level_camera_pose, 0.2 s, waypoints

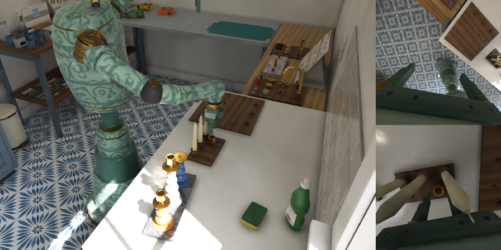R 118 844 1139, 0 100 0, 35 0 94, 42. L 55 452 1710, 1 100 0, 2 0 -100, 110. Base. Camera 945, 0 59 81, 100 -1 0
R529711535500600500535500594042 L514613677501600500502500400110 B500500500

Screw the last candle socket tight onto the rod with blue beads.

R530721535500600500535500594043 L514613677500600500502500400110 B500499500
